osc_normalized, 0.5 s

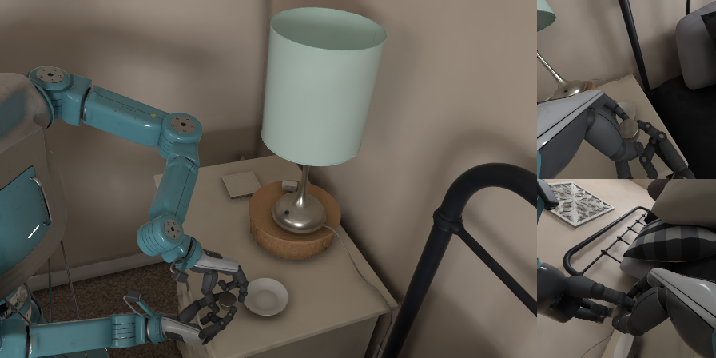R 594 111 865, 47 85 24, 88 -48 0, 16, tips 15 25 124, 15 68 125, 6 45 63. L 598 117 869, 30 -19 -94, -59 -81 -3, 28, tips 15 -17 124, 15 -76 125, 6 -43 74. Camera 871 -460 1702, -27 74 -61, 92 40 8

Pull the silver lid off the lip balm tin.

[0.000, 0.000, 0.000, 0.000, 0.000, 0.000, 0.97, 0.000, 0.000, 0.000, 0.000, 0.000, 0.000, 0.000, 0.000, 0.000, -0.024, 0.013, 0.056, 0.000, 0.000, 0.000, 0.42, 0.000, 0.000, 0.000, 0.000, 0.000, 0.000, 0.000, 0.000, 0.000]
